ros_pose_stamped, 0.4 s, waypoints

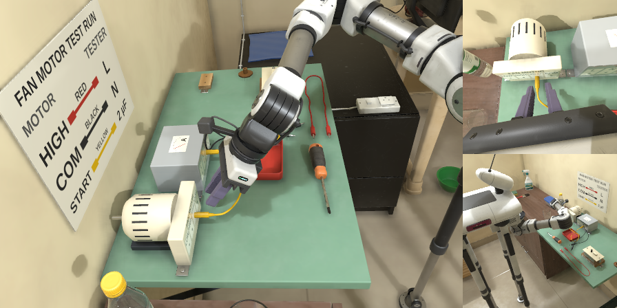R 735 119 948, 58 13 -81, 21 -98 0, 22. Base. Camera 573 607 1485, 17 -74 -65, -99 -13 -11
pose: {position: {x: 0.7348, y: 0.1191, z: 0.9478}, orientation: {x: -0.945, y: -0.102, z: -0.310, w: 0.036}}
gripper: {position: 0.0223}
base: {forward: 0.0000, left: 0.0000, turn_left: 0.000}

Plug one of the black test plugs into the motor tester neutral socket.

pose: {position: {x: 0.7097, y: 0.0638, z: 0.9630}, orientation: {x: -0.879, y: -0.370, z: -0.274, w: 0.120}}
